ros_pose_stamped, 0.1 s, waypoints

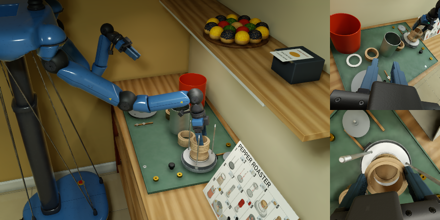R 700 -484 158, 16 -17 -97, -53 -84 6, 78. L 502 52 374, 61 -58 -55, -62 -78 13, 28. Base. Camera 157 -1654 1156, 24 80 -55, 96 -28 1
right_pose: {position: {x: 0.7004, y: -0.4840, z: 0.1578}, orientation: {x: 0.955, y: -0.272, z: 0.100, w: 0.061}}
right_gripper: {position: 0.0782}
left_pose: {position: {x: 0.5024, y: 0.0524, z: 0.3740}, orientation: {x: 0.840, y: -0.260, z: 0.427, w: 0.211}}
left_gripper: {position: 0.0282}
base: {forward: 0.0000, left: 0.0000, turn_left: 0.000}

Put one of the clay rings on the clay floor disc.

right_pose: {position: {x: 0.6980, y: -0.4881, z: 0.1353}, orientation: {x: 0.956, y: -0.272, z: 0.103, w: 0.040}}
right_gripper: {position: 0.0702}
left_pose: {position: {x: 0.5025, y: 0.0525, z: 0.3746}, orientation: {x: 0.841, y: -0.263, z: 0.423, w: 0.209}}
base: {forward: 0.0000, left: 0.0003, turn_left: 0.000}
